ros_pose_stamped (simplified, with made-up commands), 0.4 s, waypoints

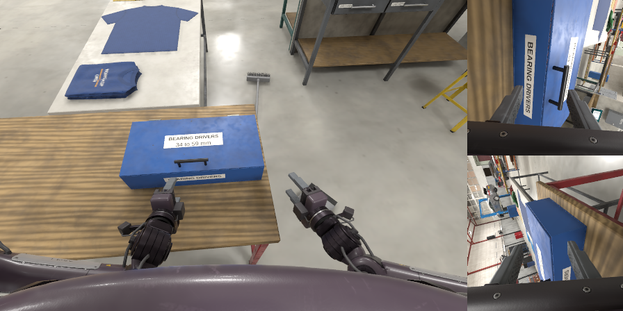R 416 -180 150, 88 35 -33, -34 -3 -94, 60. L 391 176 159, 85 2 -53, 53 4 85, 60. Base. Head 0 56. Camera 124 -1 749, 56 0 -83, 0 -100 0
right_pose: {position: {x: 0.4158, y: -0.1796, z: 0.1499}, orientation: {x: -0.651, y: 0.490, z: -0.301, w: 0.495}}
right_gripper: {position: 0.0602}
left_pose: {position: {x: 0.3915, y: 0.1756, z: 0.1591}, orientation: {x: 0.602, y: 0.636, z: 0.341, w: 0.342}}
left_gripper: {position: 0.0600}
base: {forward: 0.0000, left: 0.0000, turn_left: 0.000}
head: {pan: -0.001, tilt: 0.979}

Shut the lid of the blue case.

right_pose: {position: {x: 0.4157, y: -0.1793, z: 0.1496}, orientation: {x: -0.651, y: 0.490, z: -0.301, w: 0.496}}
left_pose: {position: {x: 0.3562, y: 0.1905, z: 0.1762}, orientation: {x: 0.611, y: 0.626, z: 0.324, w: 0.361}}
base: {forward: -0.0001, left: 0.0000, turn_left: 0.000}
